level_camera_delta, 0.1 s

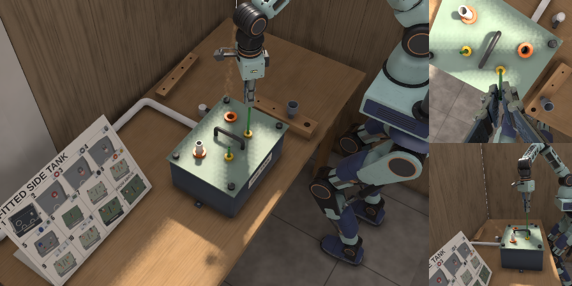R 92 1015 986, 4 100 0, -20 1 98, 7. Base. Camera 1324, -1 78 63, 100 1 0

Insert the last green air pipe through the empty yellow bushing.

R500505500500500500493 B500500500
